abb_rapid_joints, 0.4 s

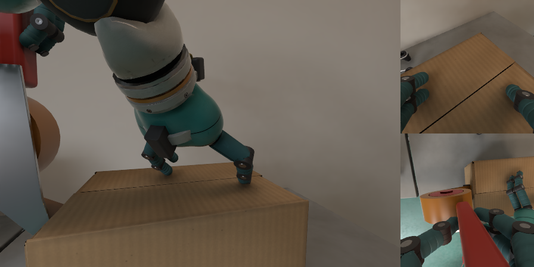R joints 130 25 -84 60 -64 105 -14, 473 29 370, -2 -14 -99, -25 -96 14, 15, tips 0 -17 144, 12 16 146, -12 16 147. L joints 104 28 -82 113 -136 61 -19, 428 -175 212, 51 -55 -66, -77 -64 -7, 98, tips 0 58 145, 12 -57 147, -12 -57 146. Torso joints 471. Base. Camera 188 -42 287, 88 -47 -9, -47 -88 0
T_ROB_R: MoveAbsJ [129.7,25.5,-84.1,59.6,-63.5,105.0,-13.6], vmax, fine, tool0;
T_ROB_R: g_MoveTo 15.5;
T_ROB_R: Set_thumb [0.0,-16.6,144.5];
T_ROB_R: Set_index [11.5,15.7,146.4];
T_ROB_R: Set_middle [-11.5,16.3,146.7];
T_ROB_L: MoveAbsJ [104.0,28.1,-81.5,113.2,-135.6,61.3,-19.5], vmax, fine, tool0;
T_ROB_L: g_MoveTo 98.3;
T_ROB_L: Set_thumb [0.0,58.4,145.3];
T_ROB_L: Set_index [11.5,-56.7,147.0];
T_ROB_L: Set_middle [-11.5,-57.2,146.5];
Set_torso [471.3];
Set_base [0.0,0.0,0.0];

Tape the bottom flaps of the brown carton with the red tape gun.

T_ROB_R: MoveAbsJ [132.7,30.3,-86.1,62.9,-59.8,104.2,-14.9], vmax, fine, tool0;
T_ROB_R: g_MoveTo 0.4;
T_ROB_R: Set_thumb [0.0,15.1,126.7];
T_ROB_R: Set_index [11.5,-6.8,135.5];
T_ROB_R: Set_middle [-11.5,-9.8,133.8];
T_ROB_L: MoveAbsJ [104.0,27.3,-82.4,112.5,-135.5,61.7,-19.9], vmax, fine, tool0;
T_ROB_L: g_MoveTo 99.0;
T_ROB_L: Set_thumb [0.0,59.9,145.3];
T_ROB_L: Set_index [11.5,-57.1,147.0];
T_ROB_L: Set_middle [-11.5,-56.7,147.0];
Set_base [-0.1,0.1,0.0];
